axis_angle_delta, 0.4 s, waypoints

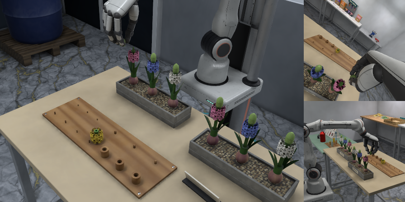R 539 -86 252, 1 -1 -100, 100 7 1, 8, tips 22 52 176, 30 80 178, 5 83 178, -18 75 173, -39 78 155. Base. Camera 1207 818 764, -55 -60 -58, -75 66 3

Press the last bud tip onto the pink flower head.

position: -2.2 0.3 0.9; rotation: -0.04 0.82 0.56 1.2; gripper: 0.0; thumb: 0.2 2.6 -0.9; index: -0.1 -1.7 -0.7; middle: 0.1 -1.2 -0.5; ring: 0.0 -0.1 0.0
base: 0.0 0.0 0.0
